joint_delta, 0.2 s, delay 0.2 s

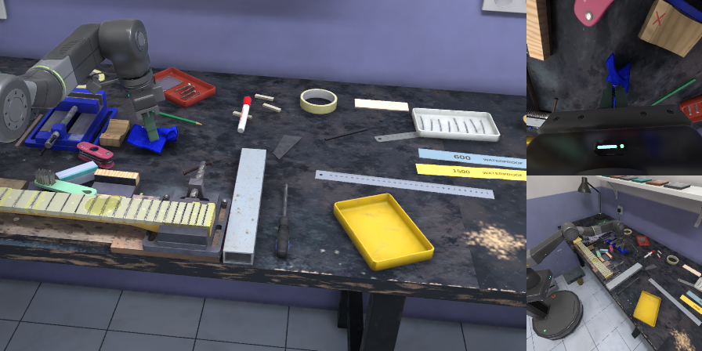R joints -20 79 10 -9 86 58, 842 177 50, 14 -12 -98, 61 79 -1, 3. Torso joints 466. Camera -52 -660 785, 70 43 -57, 55 -84 4

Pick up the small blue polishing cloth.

R509424501528574347501
